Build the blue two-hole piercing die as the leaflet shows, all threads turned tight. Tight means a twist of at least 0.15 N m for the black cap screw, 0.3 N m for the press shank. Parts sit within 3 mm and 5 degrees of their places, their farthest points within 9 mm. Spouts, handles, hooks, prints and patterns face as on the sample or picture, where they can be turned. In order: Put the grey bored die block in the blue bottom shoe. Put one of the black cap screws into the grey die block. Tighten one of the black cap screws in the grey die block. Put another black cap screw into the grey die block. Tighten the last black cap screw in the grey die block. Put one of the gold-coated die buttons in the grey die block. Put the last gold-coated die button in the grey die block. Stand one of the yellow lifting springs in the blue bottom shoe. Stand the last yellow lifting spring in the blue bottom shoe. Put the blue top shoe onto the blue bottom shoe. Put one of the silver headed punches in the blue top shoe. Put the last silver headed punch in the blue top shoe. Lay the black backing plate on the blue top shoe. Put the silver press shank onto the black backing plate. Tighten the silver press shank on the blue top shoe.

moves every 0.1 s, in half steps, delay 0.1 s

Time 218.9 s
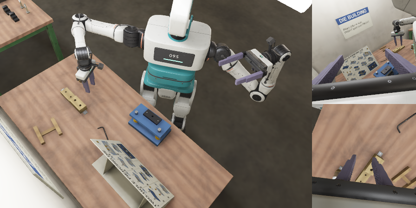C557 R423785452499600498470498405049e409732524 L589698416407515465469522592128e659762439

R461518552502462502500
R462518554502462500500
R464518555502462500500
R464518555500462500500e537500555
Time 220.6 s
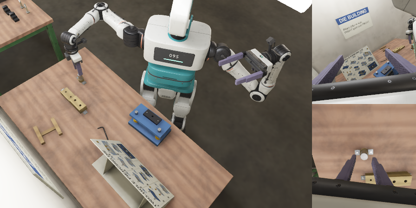C557 R399798491500600500556500417049e433736557 L589698416407515465469522592128e659762439

R500524498
R500534498e504512503
R500540500
R500538500
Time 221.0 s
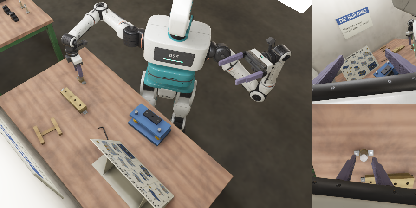C557 R399802491500600500556500417049e433737557 L589698416407515465469522592128e659762439

R500534500
R500528500
R500520500
R500510500
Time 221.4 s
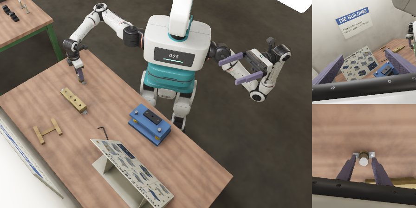C557 R399810491500600500556500417049e433737557 L589698416407515465469522592128e659762439

hold
hold
R500500500500500500460
R500500500500500500460
R500500500500500500460
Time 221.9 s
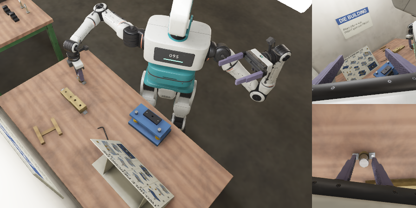C557 R399811491500600500556500417049e433737557 L589698416407515465469522592128e659762439

R500500500500500500460
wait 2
R500498500
R500486500e504506503
R500468500
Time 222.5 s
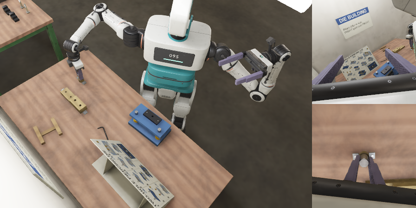C557 R399811491500600500556500417026e433737557 L589698416407515465469522592128e659762439

R501452496500498500500
R506442491500494500500
R517442462500484500500e476492484
R528448432500474502500e456496462
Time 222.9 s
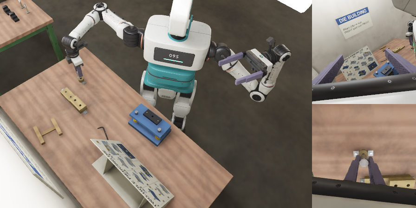C557 R399802490500600500558500419026e433736557 L589698416407515465469522592128e659762439

R537454413500466502500e444494448
R540460407500462500500e438490435
R543462406498462500500e438488422
R547464407498464500500e443482421
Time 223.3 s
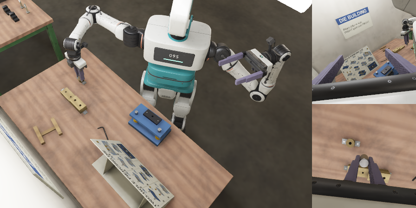C557 R407792472499600500576501435026e421735545 L589697416407515465469522592128e659762439

R552464411498464500500e449484416
R555466414498462500500e455484409
R559468417498462502500
R566470420500462502500
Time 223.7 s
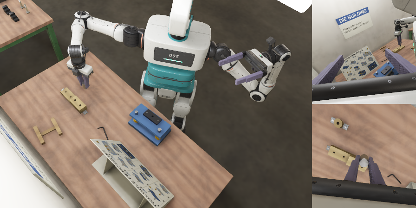C557 R418784452499600499591500459026e410731526 L589698416407515465469522592128e659762439

R574470425500462502500
R577474430498464500500
R581478433498464500500
R586480438500462500500
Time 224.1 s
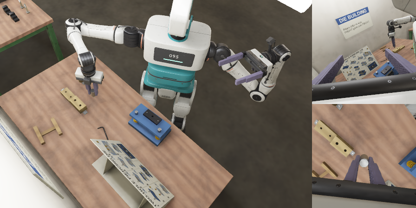C557 R433778435498600498599502486026e404725503 L589698416407515465469522592128e659762439

R591482443500462502500e507470398
R594484449498462502500e517468401
R597486456498464500500e527472401
R598490460500464500500e533478402
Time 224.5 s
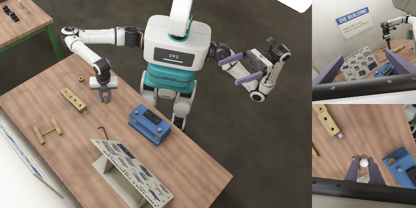C557 R453774423497600497599503516026e406719480 L589698416407515465469522592128e659762439

R601494467500462500500e543478404
R606496474500462500500e550478407
R607498482500462502500
R606502488498462502500
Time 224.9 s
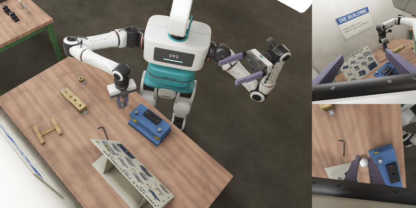C557 R475773415497600497590504543026e415714458 L589698416407515465469522592128e659762439

R607506494498464500500
R606506496500464500500
R604506498500464502500e581488433
R598508499500466502500e579490443
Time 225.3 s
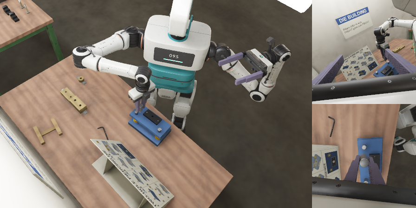C557 R499774413496600496574505567026e430712439 L589698416407515465469522592128e659762439

R565516501500476500500e553502464
R530522501500490498500
R508514499500498498500
hold
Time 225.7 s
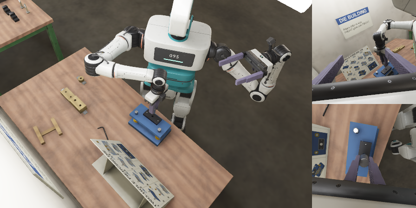C557 R514778413496600495561506579026e443712431 L589698416407515465469522592128e659762439

hold
R498508500
R498518498
R498522498
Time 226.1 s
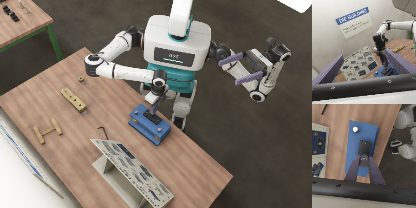C557 R514778413496600495561506579026e443713430 L589698416407515465469522592128e659762439

R498522498500498498500
R498520498
R498518498500500500500
R498516500
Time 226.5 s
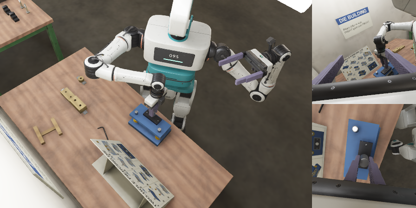C557 R514784412497600496561505579026e442716430 L589698416407515465469522592128e659762439

R500512500
R500506500
hold
hold
